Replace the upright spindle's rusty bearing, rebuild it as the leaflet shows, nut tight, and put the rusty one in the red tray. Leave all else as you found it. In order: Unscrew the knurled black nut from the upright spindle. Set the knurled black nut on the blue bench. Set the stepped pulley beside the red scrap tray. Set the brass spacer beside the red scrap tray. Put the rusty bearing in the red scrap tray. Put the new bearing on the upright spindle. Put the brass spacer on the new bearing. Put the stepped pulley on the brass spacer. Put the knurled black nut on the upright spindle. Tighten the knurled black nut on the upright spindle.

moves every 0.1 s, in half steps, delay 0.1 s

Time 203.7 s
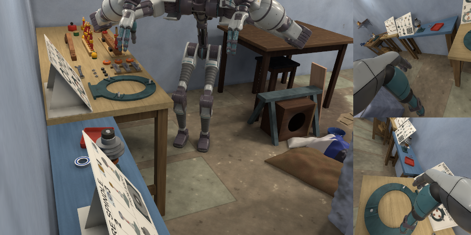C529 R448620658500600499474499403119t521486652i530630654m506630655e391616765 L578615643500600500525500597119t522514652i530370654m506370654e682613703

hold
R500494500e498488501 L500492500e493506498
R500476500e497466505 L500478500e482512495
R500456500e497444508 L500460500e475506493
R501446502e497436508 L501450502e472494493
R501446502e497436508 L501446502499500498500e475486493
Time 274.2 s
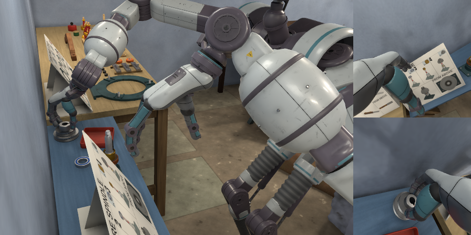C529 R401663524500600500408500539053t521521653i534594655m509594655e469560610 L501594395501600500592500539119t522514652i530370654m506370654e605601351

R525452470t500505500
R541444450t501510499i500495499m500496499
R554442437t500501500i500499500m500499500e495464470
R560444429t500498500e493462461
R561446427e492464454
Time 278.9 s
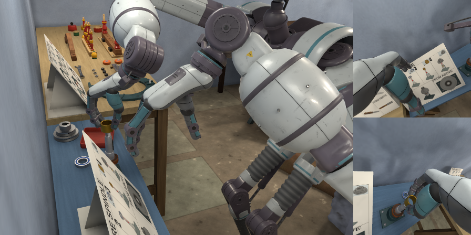C529 R456621461500600500408500539029t521533653i534581654m509582654e467535559 L501594395501600500592500539119t522514652i530370654m506370654e606601351

R431502552t502524493i498489497m499488496
R421522561t503526492i498488496m499487495
R419542563t503527492
R427558559e494530551
R434570552i498487496
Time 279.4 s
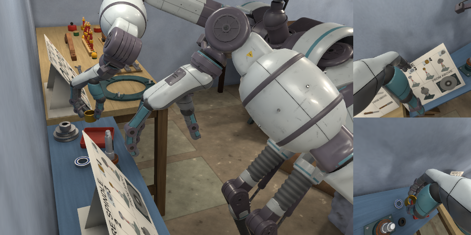C529 R439623473500600500408500539028t521533653i534581654m508582654e466538574 L501594396501600500592500539119t522514652i530370654m506370654e606601351

R439576548
R440580547
R442584549
R443586547
R448588543e493544517
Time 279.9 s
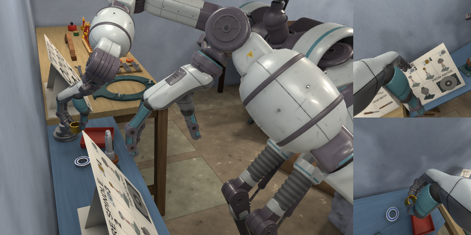C529 R423643487500600500408500538028t521533653i534581654m508582654e464549583 L501594395501600500592500539119t522514652i530370654m506370654e606601351

R460590533
R472588522
R486576512
R494556502
R499536498
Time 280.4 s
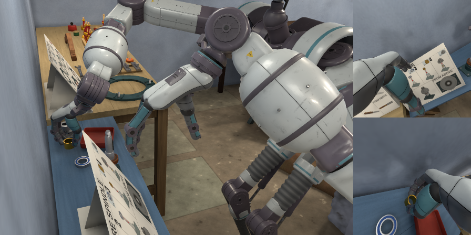C529 R413665495500600500408500538028t521533653i534581654m508582654e462561586 L501594395501600500592500539119t522514652i530370654m506370654e606601351

R502524499t502520495i499491498m500490497
R502514499t500507498i499497499m500497499
Rt500499500i500501500m500501500
hold
Ri500501500m500501500
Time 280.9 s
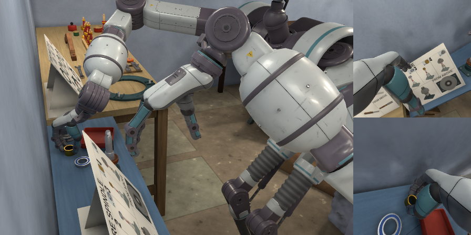C529 R413671494500600500408500538032t521531653i534582654m508583654e462564584 L501594395501600500592500539119t522514652i530370654m506370654e606601351

Rt500499500
Rt500498500i500503500m500503500
Rt500493500i500507500m500507500
Rt500494500i500508500m501507500
Rt500496500i500505500m501504500
R500496500t500499500
R502480499
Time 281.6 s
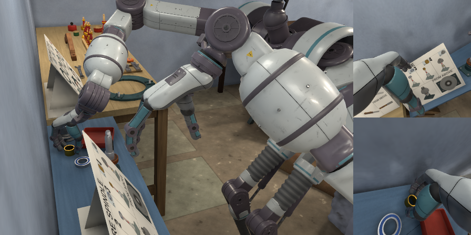C529 R413671494500600500408500538046t521525653i534591654m509591654e462564584 L501594395501600500592500539119t522514652i530370654m506370654e606601351

R503456497t500498500i500502500m500502500
R512430492t500495500i500506500m500506500e507458505 Le502500499
R521412484t500491500i500509500m500509500e508446501
R537406470
R549410459
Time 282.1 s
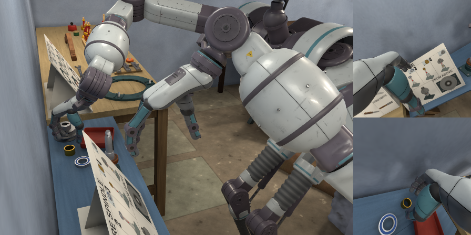C529 R416655492499600500408500538060t521518653i534598654m509598655e463557586 L501594396501600500592500539119t522514652i530370654m506370654e606601351

R555416454502494499500
R558420451502486499500
R560422450500476497500
R561420452500472497500e513450494
R563424450502470499500
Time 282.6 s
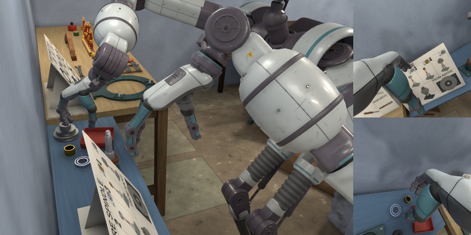C529 R431634480500600500404500527064t521516653i534600654m509600654e465545583 L501594395501600500592499539119t522514652i530370654m506370654e606601351

R569434445500468500500
R576452438499468498500
R576466438500470497500
R570484446502470499500e503482470
R557504455500470500500e500492479
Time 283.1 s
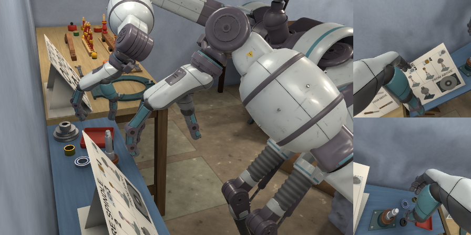C529 R450620465500600500400500499064t521516653i534600654m509600654e467536578 L501594395501600500592499539119t522514652i530370654m506370654e606601351

R536534471499470498500e493516495
R515562487499470498500e488534511
R502584499499470498500e486546518
R498590501499470498500
R498592501499476498500
